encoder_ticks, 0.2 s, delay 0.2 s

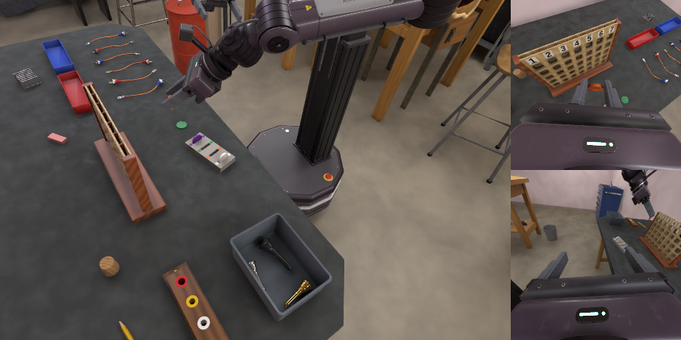R joints 59 67 -109 109 0 36 -150, 367 -75 208, 6 97 -25, 98 -1 21, 110. L joints 46 57 -61 87 -31 -8 -112, 648 246 213, 65 -39 -66, -51 -86 1, 31. Torso joints 888. Camera 795 830 670, -36 -53 -77, -87 49 6
2717,2812,812,3287,2051,2460,343,110,2576,2701,1358,3040,1697,1962,779,31,888

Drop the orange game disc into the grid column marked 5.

2717,2813,811,3288,2051,2460,343,110,2655,2554,1375,2962,1668,1733,904,0,888
